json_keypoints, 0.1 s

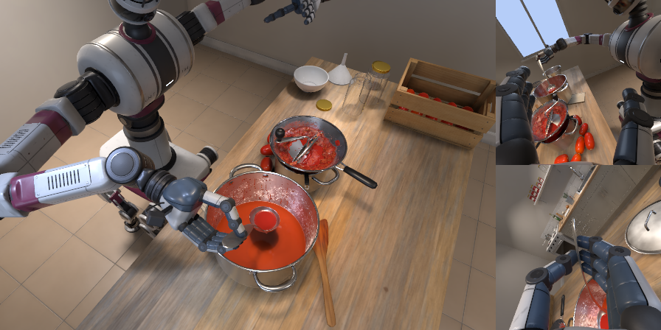R 729 -378 365, 98 2 -18, -13 -63 -77, 0, tips 0 -7 144, 23 5 145, 0 7 146, -23 9 147. L 476 311 409, -15 -99 -7, -90 16 -41, 126, tips 0 76 145, 23 -74 147, 0 -74 147, -23 -74 147. Camera 874 -588 869, -32 55 -77, 86 52 1
{"right": {"points": [610.7, -380.6, 386.6, 729.9, -371.9, 372.6, 727.4, -384.4, 357.2], "thumb": [0.0, -7.5, 144.2], "index": [23.0, 4.8, 145.3], "middle": [0.0, 6.6, 146.0], "ring": [-23.0, 9.2, 146.6]}, "left": {"points": [493.1, 429.4, 417.3, 410.1, 322.9, 378.7, 541.0, 299.1, 439.1], "thumb": [0.0, 75.7, 144.9], "index": [23.0, -74.1, 146.5], "middle": [0.0, -74.1, 146.5], "ring": [-23.0, -74.1, 146.5]}}

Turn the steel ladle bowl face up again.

{"right": {"points": [608.1, -391.7, 337.2, 727.3, -382.9, 322.7, 724.7, -395.2, 307.1], "thumb": [0.0, 18.7, 129.0], "index": [23.0, -10.4, 136.8], "middle": [0.0, -9.2, 138.3], "ring": [-23.0, -11.4, 136.3]}, "left": {"points": [492.9, 429.4, 417.3, 409.8, 322.9, 378.7, 540.7, 299.1, 439.2]}}
